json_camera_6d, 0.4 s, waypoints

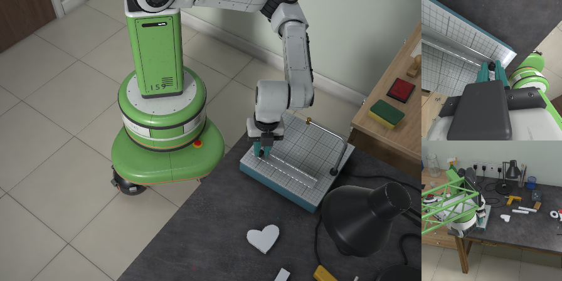R 145 29 1170, 0 61 79, -100 5 -5, 17. Camera 1029, 1 -61 -79
{"arm": {"position": [0.145, 0.029, 1.170], "rotation": [0.070, 0.788, -0.612, -0.998, 0.052, -0.047], "gripper": 0.017}}

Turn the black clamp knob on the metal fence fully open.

{"arm": {"position": [0.144, 0.027, 1.170], "rotation": [0.824, 0.457, -0.334, -0.566, 0.650, -0.507], "gripper": 0.000}}
